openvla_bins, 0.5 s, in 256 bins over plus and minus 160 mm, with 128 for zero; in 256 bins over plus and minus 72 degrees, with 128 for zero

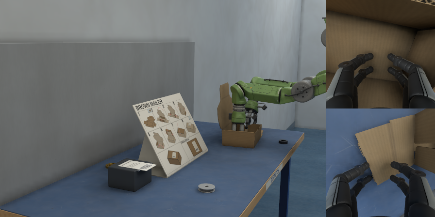R 475 102 2286, -26 95 -16, -54 -28 -79, 48, tips 18 -33 146, 18 31 147, -18 31 147, -18 -31 146. L 373 158 2016, -1 99 17, -22 16 -96, 31, tips 18 23 147, 18 -24 146, -18 -25 147, -18 26 147. Base. Camera 1350, 0 -99 -17

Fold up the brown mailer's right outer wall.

132 117 131 98 123 150 93 129 129 129 128 128 128 128 128 128 128 128 128 128 128 128 128 128 128 106 128 129 128 128 128 128 128 128 128 128 127 128 128 128 128
